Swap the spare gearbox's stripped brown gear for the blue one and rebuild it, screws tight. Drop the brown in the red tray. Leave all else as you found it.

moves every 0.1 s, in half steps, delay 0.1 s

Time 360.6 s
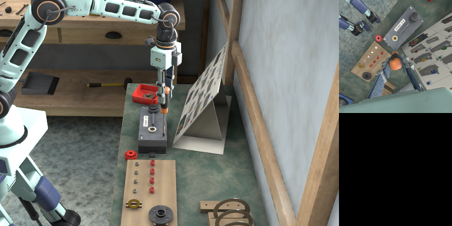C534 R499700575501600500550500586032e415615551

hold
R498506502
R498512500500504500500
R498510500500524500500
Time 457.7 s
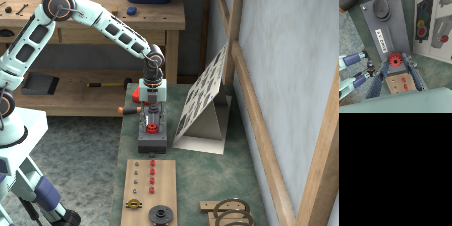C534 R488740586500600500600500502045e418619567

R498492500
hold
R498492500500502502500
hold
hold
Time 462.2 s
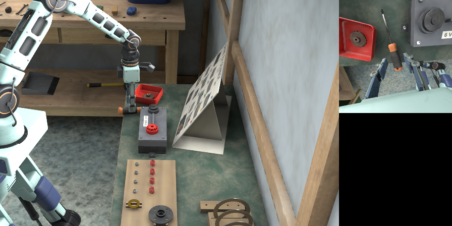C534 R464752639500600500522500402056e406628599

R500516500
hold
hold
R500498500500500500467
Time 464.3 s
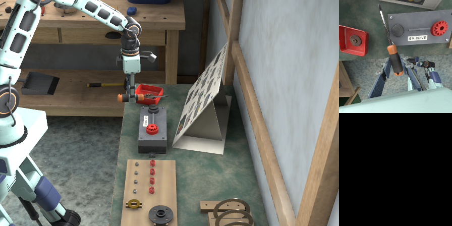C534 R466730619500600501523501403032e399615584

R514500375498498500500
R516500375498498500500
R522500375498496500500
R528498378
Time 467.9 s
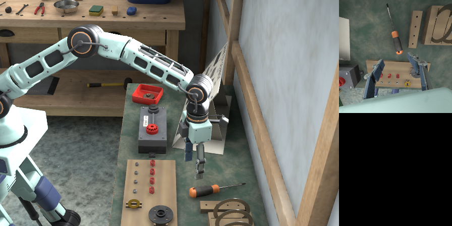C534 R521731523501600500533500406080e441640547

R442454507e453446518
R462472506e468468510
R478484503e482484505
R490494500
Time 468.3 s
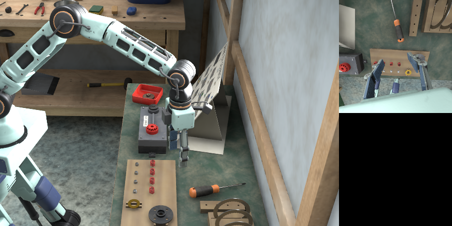C534 R510722524501600500533500406080e430626550

hold
hold
R500500500500500500500
hold
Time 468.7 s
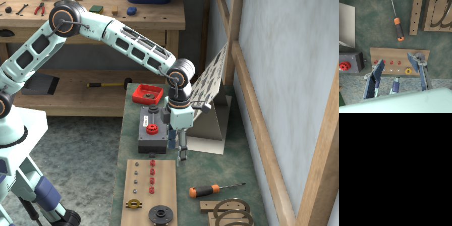C534 R509721524500600500533500406080e429626550

hold
hold
hold
hold
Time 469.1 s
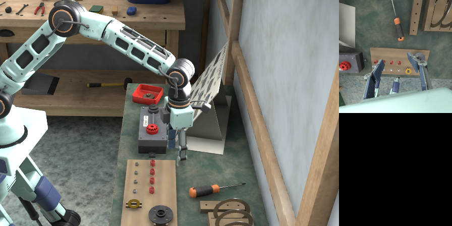C534 R509721525500600500533500406080e429625551

hold
hold
hold
hold
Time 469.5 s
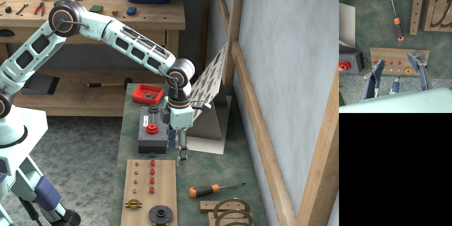C534 R509721525500600500533500406080e429626551

done
